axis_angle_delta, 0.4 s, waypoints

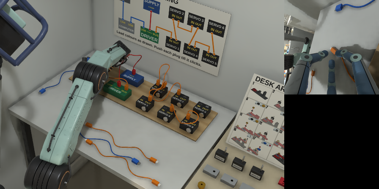R 429 249 38, -75 29 -60, 56 -19 -80, 23, tips 0 -19 147, 17 10 147, -16 10 147. Base. Camera -564 -673 1152, 66 40 -64, 56 -83 5

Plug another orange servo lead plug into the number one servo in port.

position: -1.5 0.9 -1.4; rotation: -0.26 -0.81 0.52 8.0; gripper: 2.5; thumb: 0.0 -0.2 0.0; index: 0.1 0.0 0.0; middle: -0.1 0.0 0.0
base: 0.0 0.0 0.0
